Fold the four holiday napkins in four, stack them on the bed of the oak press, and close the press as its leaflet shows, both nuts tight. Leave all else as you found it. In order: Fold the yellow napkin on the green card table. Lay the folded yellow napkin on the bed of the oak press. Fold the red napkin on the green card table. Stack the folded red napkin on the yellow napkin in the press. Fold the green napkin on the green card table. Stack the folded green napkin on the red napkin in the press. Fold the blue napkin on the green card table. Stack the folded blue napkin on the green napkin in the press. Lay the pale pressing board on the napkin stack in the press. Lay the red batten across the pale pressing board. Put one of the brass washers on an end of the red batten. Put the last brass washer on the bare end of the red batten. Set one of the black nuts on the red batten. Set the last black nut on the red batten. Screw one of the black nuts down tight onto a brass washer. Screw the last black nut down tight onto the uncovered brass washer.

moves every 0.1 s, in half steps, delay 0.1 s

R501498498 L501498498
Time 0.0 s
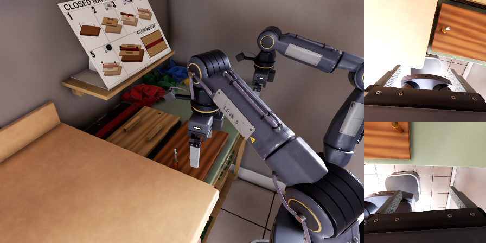C537 R572628452500600500535500594110e641583416 L514616368500600500535500594110e559585310

E508499
E530497
E562493
E596489
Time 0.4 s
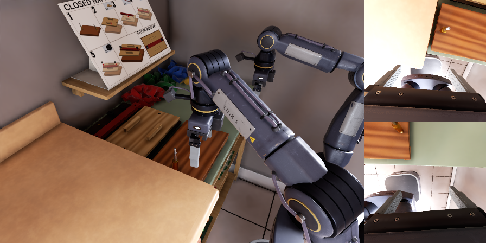C537 R572628452500600500535500594110e641583416 L514616369500600500535500594110e559585310

E624486
E644484
E651483
E646484
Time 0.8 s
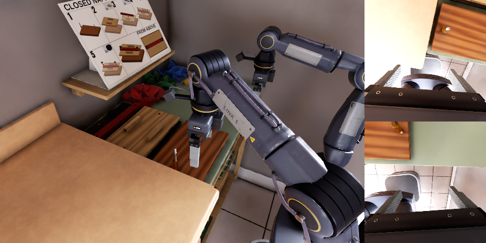C537 R572628452500600500535500594110e641583416 L514616369500600500535500594110e559585310

E629485
E602488
E566492
hold
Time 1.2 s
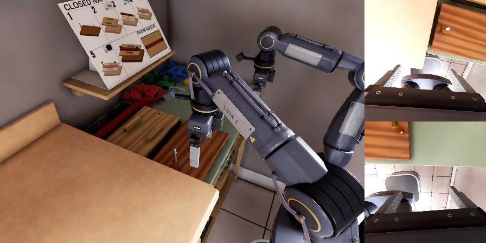C537 R572628452500600500535500594110e641583416 L514616369500600500535500594110e559585310

hold
hold
hold
hold
hold
